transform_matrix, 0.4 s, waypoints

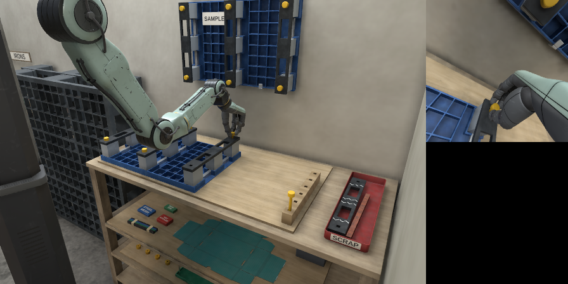R 708 225 939, 2 -1 -100, 98 20 1, 12, tips 19 38 148, 31 68 150, 8 69 150, -13 51 68. Base. Camera -75 -790 1447, 51 76 -40, 83 -56 -3
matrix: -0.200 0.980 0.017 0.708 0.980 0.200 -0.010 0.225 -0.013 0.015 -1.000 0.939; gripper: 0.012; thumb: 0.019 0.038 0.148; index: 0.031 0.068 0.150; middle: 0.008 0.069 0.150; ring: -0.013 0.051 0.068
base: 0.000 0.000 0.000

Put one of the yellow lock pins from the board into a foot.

matrix: -0.199 0.980 0.021 0.708 0.980 0.200 -0.009 0.225 -0.013 0.019 -1.000 0.925; gripper: 0.000; thumb: 0.020 0.057 0.142; index: 0.029 0.058 0.146; middle: 0.008 0.060 0.146; ring: -0.013 0.050 0.068
